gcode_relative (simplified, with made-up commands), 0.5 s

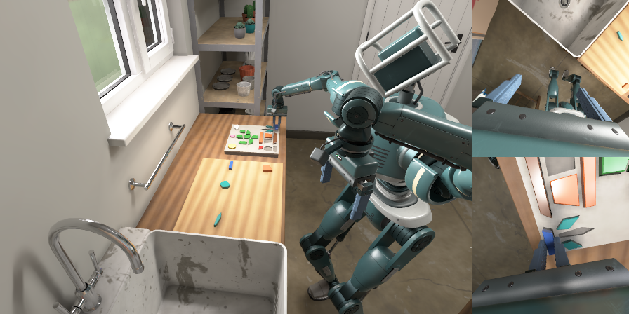R 106 -738 57, -1 0 -100, 91 -41 -1, 16. L 381 239 451, 0 0 -100, 0 -100 0, 110. Base. Camera 713 625 887, -20 -79 -58, -96 27 -3

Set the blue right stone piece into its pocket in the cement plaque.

T1 G91 G1 X-0.2 Y0.0 Z-11.7 A0.0 B0.0 C0.0 S0.0
